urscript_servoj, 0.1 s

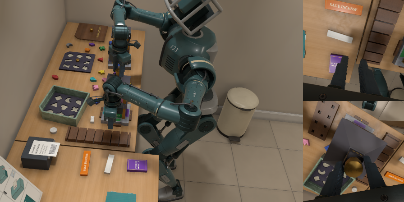R joints 106 0 -82 86 -74 99 -123, 375 85 285, -1 0 -100, -51 86 0, 37. L joints 120 69 -113 106 102 -91 25, 422 350 218, 0 -1 -100, -18 -98 1, 21. Torso joints 340. Base. Camera 509 1291 1223, -19 -72 -67, -98 15 12
servoj([1.8519, 0.0006, -1.4374, 1.5009, -1.2917, 1.7207, -2.1407]) # right
rq_move(170) # right
servoj([2.0903, 1.1978, -1.9740, 1.8551, 1.7766, -1.5922, 0.4446]) # left
rq_move(207) # left
set_torso([0.340])
set_base([0.000, 0.000, 0.0000])

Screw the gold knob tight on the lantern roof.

servoj([1.8412, -0.0016, -1.4252, 1.5005, -1.3035, 1.7326, -2.3555]) # right
